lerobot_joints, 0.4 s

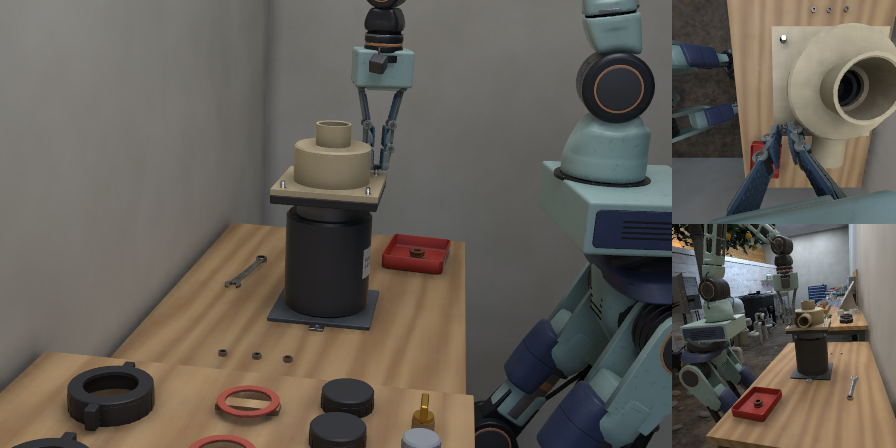R joints 11 10 -8 125 2 45 -115, 381 -113 255, 0 0 -100, 100 10 0, 12. Torso joints 353. Camera 507 1360 571, -4 -96 -28, -100 3 4
{"j1.pos": 10.7, "j2.pos": 9.9, "j3.pos": -7.8, "j4.pos": 124.7, "j5.pos": 1.9, "j6.pos": 45.4, "j7.pos": -115.2, "grip.pos": 9, "t1.pos": 352.8}

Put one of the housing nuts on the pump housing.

{"j1.pos": 10.8, "j2.pos": 11.0, "j3.pos": -7.6, "j4.pos": 125.3, "j5.pos": 2.1, "j6.pos": 43.8, "j7.pos": -115.4, "grip.pos": 0, "t1.pos": 352.7}
